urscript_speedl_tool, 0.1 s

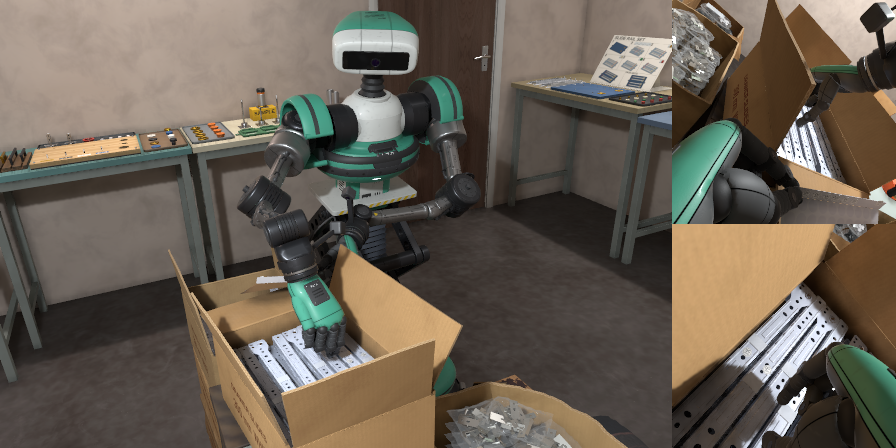R -56 584 813, -15 97 19, 62 24 -75, 15, tips 15 26 124, 15 68 126, 6 44 74, -10 40 66, -21 39 59. L -71 560 1016, -80 21 -56, -59 -11 80, 0, tips 19 -43 124, 19 -53 126, 7 -45 63, -10 -43 56, -22 -42 51. Base. Camera 1483, -2 40 92, 100 5 0

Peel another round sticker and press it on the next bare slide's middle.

speedl(in_tool([-0.012, -0.164, -0.100, -0.09, 0.18, 0.16]), a=5) # right
rq_move(233) # right
set_thumb([0.005, 0.048, -0.015]) # right
set_index([0.009, -0.046, -0.015]) # right
set_middle([0.000, 0.000, 0.000]) # right
set_ring([0.000, -0.001, -0.010]) # right
set_little([0.000, 0.000, 0.000]) # right
speedl(in_tool([0.000, 0.000, 0.000, 0.00, 0.00, 0.00]), a=5) # left
rq_move(255) # left
set_thumb([0.005, -0.020, -0.015]) # left
set_index([0.005, 0.020, -0.015]) # left
set_middle([0.000, 0.000, 0.000]) # left
set_ring([0.000, 0.000, 0.000]) # left
set_little([0.000, 0.000, 0.000]) # left
set_base([0.000, 0.000, 0.00])
